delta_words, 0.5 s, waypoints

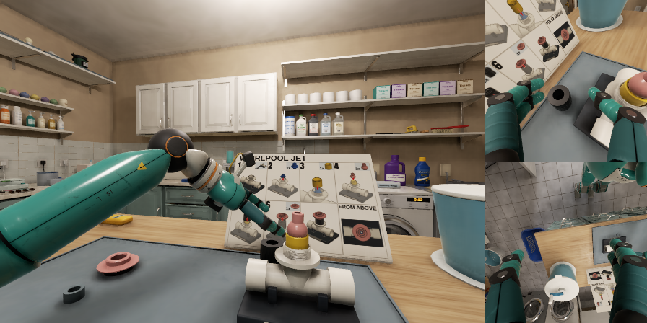R 355 -238 7, 0 100 1, -94 0 34, 126, tips 0 -75 146, 12 74 147, -12 74 147. L 52 128 427, 72 59 36, 32 18 -93, 67, tips 0 43 146, 12 -41 147, -12 -42 147. Base. Head 20 1. Camera 255, 0 2 100, 100 0 0

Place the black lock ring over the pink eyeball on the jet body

R right 0 L right 12 down 48 away 31 tipnear 1 cw 1 tipright 2 open 1t500500500i500500500m500500500 B500500500 E499500
